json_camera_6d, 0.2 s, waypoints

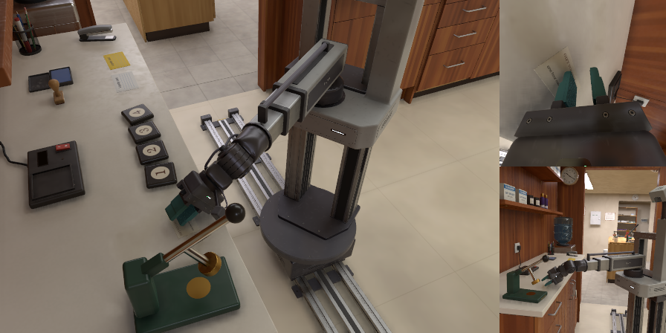R -169 112 931, -73 67 10, -50 -44 -75, 26. Base. Camera 1647, 0 -74 -67
{"arm": {"position": [-0.169, 0.112, 0.931], "rotation": [0.463, 0.598, -0.655, -0.497, -0.437, -0.750], "gripper": 0.026}, "base": [0.000, 0.000, 0.000]}

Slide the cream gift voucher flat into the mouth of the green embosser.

{"arm": {"position": [-0.165, 0.112, 0.934], "rotation": [0.459, 0.602, -0.653, -0.506, -0.427, -0.749], "gripper": 0.026}, "base": [0.000, 0.000, 0.000]}
